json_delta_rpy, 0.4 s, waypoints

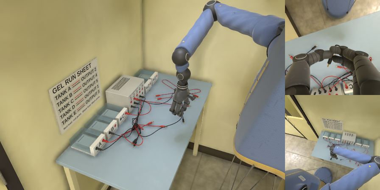R 510 -201 154, 0 1 -100, 26 97 1, 0, tips 0 -11 159, 15 1 158, -15 11 161. Base. Camera 136 843 1016, 43 -71 -55, -86 -51 -2

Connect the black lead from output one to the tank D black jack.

{"arm": {"position": {"x": 41.4, "y": -85.3, "z": -7.5}, "rotation": {"roll": -0.3, "pitch": 0.2, "yaw": -36.6}, "thumb": {"thumb_x": 0.0, "thumb_y": 6.5, "thumb_z": -4.1}, "index": {"index_x": 0.0, "index_y": -2.5, "index_z": -1.5}, "middle": {"middle_x": 0.0, "middle_y": -6.8, "middle_z": -3.3}}, "base": {"forward": 0.0, "left": 0.1, "turn_left": 0.0}}
